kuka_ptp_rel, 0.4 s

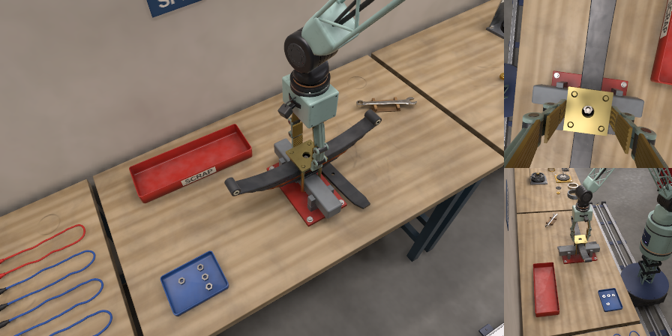R joints -12 34 106 0 40 -77, 751 155 178, 0 0 -100, 100 -1 0, 85. Torso joints 158. Base. Camera 224 538 960, 57 -23 -79, -48 -87 -9

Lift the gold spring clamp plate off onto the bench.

PTP_REL {A1 0.54, A2 -0.52, A3 -4.72, A4 0.03, A5 5.05, A6 -5.92}
GRIP(75.8)
